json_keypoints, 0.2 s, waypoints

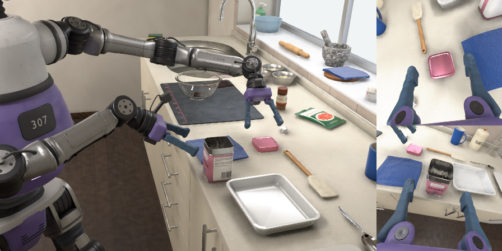R 534 203 976, 62 61 -49, 70 -71 0, 100. L 619 536 928, 50 -51 -70, -71 -70 0, 100. Camera 1086 -673 1501, -49 77 -42, 84 54 1
{"right": {"points": [460.0, 129.6, 1034.9, 491.9, 245.8, 975.9, 576.5, 160.7, 975.9]}, "left": {"points": [558.8, 597.2, 1011.7, 576.5, 494.3, 927.6, 661.4, 578.5, 927.5]}}

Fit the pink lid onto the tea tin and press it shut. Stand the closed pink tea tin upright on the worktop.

{"right": {"points": [489.0, 158.5, 1004.6, 520.9, 274.8, 945.9, 605.5, 189.7, 945.9]}, "left": {"points": [577.2, 580.3, 980.5, 596.7, 477.2, 897.0, 680.9, 562.1, 897.5]}}
